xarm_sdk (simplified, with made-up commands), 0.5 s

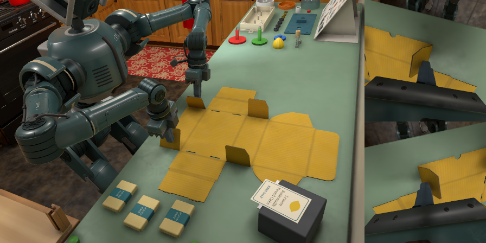R 390 -123 46, -1 20 -98, -2 98 21, 0. L 386 111 47, 1 -21 -98, -2 98 -21, 0. Base. Camera 817 -742 675, -41 68 -61, 90 43 -12
right.set_servo_cartesian([390.1, -122.7, 46.2, 168.2, -0.2, -178.9])
right.set_gripper_position(0)
left.set_servo_cartesian([386.0, 110.5, 46.7, -168.0, 0.1, -178.8])
left.set_gripper_position(0)
base.move(0.0, 0.0, 0.0)

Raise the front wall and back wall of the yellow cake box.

right.set_servo_cartesian([339.7, -160.0, 54.5, 178.7, 2.1, -178.6])
left.set_servo_cartesian([413.2, 173.1, 58.2, -179.3, 0.0, -167.2])
left.set_gripper_position(309)
base.move(0.1, -0.1, 0.0)
